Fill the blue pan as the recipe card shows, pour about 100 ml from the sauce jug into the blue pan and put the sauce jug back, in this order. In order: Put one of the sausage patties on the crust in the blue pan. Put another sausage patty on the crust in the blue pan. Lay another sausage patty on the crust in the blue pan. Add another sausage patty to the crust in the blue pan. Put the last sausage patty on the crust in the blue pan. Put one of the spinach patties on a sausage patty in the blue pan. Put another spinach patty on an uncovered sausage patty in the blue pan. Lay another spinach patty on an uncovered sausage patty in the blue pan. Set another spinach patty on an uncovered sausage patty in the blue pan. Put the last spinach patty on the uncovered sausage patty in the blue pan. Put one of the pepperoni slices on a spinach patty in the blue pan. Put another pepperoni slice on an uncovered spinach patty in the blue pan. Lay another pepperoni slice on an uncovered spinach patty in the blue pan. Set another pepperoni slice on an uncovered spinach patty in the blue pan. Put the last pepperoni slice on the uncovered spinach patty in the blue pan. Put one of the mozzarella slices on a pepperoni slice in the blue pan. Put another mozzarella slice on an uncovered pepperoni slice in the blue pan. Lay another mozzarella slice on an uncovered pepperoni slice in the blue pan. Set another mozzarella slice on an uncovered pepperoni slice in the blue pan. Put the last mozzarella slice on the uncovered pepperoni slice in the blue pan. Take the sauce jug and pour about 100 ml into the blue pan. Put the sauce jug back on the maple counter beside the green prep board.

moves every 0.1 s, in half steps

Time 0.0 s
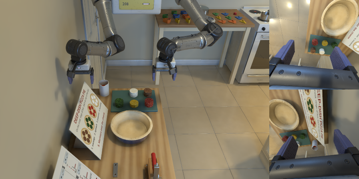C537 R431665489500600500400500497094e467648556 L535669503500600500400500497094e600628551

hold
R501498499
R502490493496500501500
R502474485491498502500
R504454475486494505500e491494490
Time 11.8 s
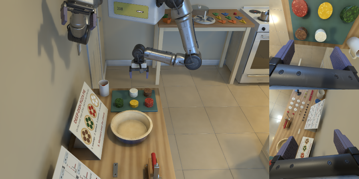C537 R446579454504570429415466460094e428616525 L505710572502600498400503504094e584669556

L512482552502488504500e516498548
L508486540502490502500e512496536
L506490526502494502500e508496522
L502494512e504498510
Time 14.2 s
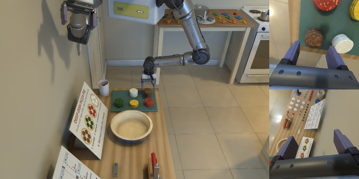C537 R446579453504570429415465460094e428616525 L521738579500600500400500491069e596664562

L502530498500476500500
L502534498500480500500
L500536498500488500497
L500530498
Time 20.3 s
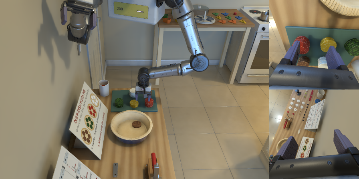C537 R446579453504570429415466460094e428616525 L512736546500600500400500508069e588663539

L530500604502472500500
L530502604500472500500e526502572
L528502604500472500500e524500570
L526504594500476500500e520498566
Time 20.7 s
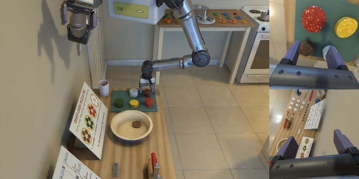C537 R446579454504570429415466460094e428616525 L518736568500600500401500487069e594664554

L522506580500480500500e516498558
L516510556500486500500
L510512534500492500500
L504508516
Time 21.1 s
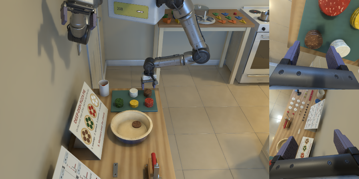C537 R446579453504570429415465460094e428616525 L521738578500600500402500478069e597663564

L502502506
hold
hold
L500516500500500500497
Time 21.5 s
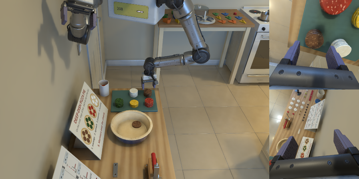C537 R446579453504570429415465460094e428616525 L522739579500600500402500478069e597663564

L500532500500500500496
L498540500
L500540498
L500532500500500500497
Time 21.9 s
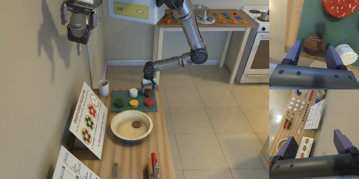C537 R446579453504570429415465460094e428616525 L522747578500600500402500478062e594665565

L500520500
L500510500500500500497
hold
L500500500500500500497
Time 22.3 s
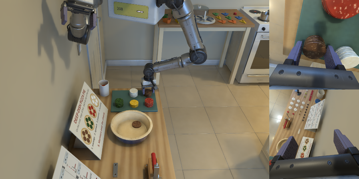C537 R446579453504570429415465460094e428616525 L521749579500600500402500478056e593665566

hold
L500500500500500500497
hold
hold
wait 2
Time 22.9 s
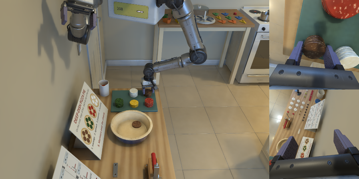C537 R446579453504570429415465460094e428616525 L521749579500600500402500478054e593665566

L498482498e506496490
L496462490500498500500e510494486
L486444466500496500500e510494480
L472440444500490500500e502498472
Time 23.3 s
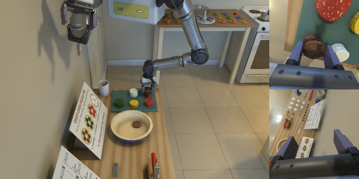C537 R446579454504570429415465460094e428616525 L519740574500600500403500476054e594664563

L460458418500482500500
L454482402500474500500
L450494398500468500500
L450498398500466500500e456516466
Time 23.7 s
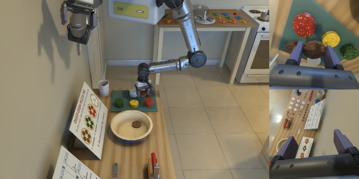C537 R446579454504570429415465460094e428616525 L509736554500600500410500457054e589667557

L452500398500466500500e452516462
L452500394500468500500e448516464
L452500398500468500500e444514468
L450500398498466500500e440512466
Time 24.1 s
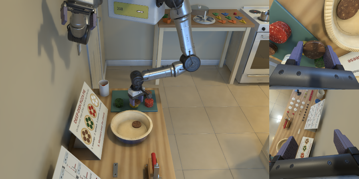C537 R446579453504570429415465460094e428616525 L499736532500600500423500436054e578670549

L450500398498466500500e438510464
L452500398500468500500e436506462
L456500406500472500500
L460504418500476500500
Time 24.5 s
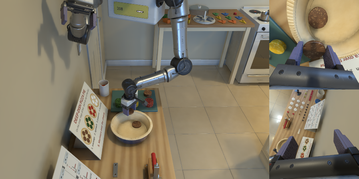C537 R446579453504570429415465460094e428616525 L489737511500600500439501421054e564671541

L472508442498482500500
L484510464498488500500
L494508484
hold
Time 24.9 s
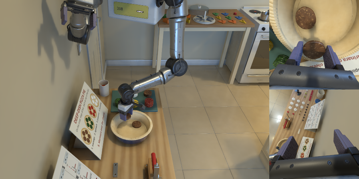C537 R446579453504570429415465460094e428616525 L486738504500600500445500416054e557671538

hold
hold
hold
L500516500
